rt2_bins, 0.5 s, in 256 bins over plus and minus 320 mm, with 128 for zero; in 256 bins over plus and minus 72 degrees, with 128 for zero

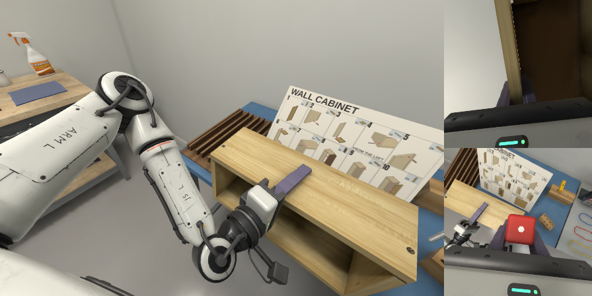R 344 -226 416, 42 -3 -91, -6 -100 0, 42. L 451 -64 187, 85 -52 1, 1 0 -100, 16. Base. Camera 149 27 503, 70 24 -68, 33 -94 0

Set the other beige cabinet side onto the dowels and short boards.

0 128 128 128 128 128 128 192 128 128 123 129 129 128 255 128 128 128
